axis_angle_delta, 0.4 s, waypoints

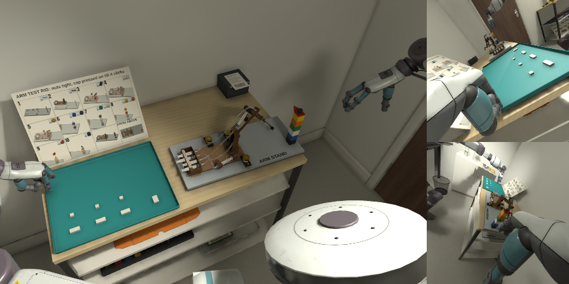R 805 -449 222, 0 1 -100, 9 100 1, 119, tips 21 -14 152, 30 130 154, 6 130 155. L 660 737 24, 7 -16 -98, -36 91 -18, 0, tips 30 -55 100, 26 -60 154, 9 -55 93. Base. Camera -36 240 1015, 66 -9 -75, -10 -99 4

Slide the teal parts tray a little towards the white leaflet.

right position: -0.1 0.0 0.0; thumb: 0.0 0.0 0.0; index: 0.0 0.0 0.0; middle: 0.0 0.0 0.0
left position: 0.0 -0.4 2.3; rotation: 0.92 0.40 0.03 0.2; thumb: 0.0 0.0 0.0; index: 0.1 0.7 -0.3; middle: 0.0 0.0 0.0
base: 0.0 0.0 0.0
